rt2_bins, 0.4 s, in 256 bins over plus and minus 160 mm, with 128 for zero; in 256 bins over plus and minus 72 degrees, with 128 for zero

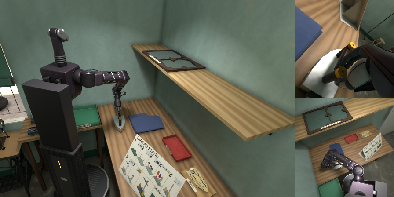R 394 -243 138, 0 0 -100, -91 -42 0, 29, tips 12 18 105, 20 59 106, 5 59 105, -9 36 47, -18 35 43. Base. Camera -794 -709 1048, 84 15 -51, 22 -97 8

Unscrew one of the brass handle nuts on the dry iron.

0 128 128 128 128 128 49 154 128 129 128 128 126 128 129 127 128 129 126 133 128 128 130 128 128 128
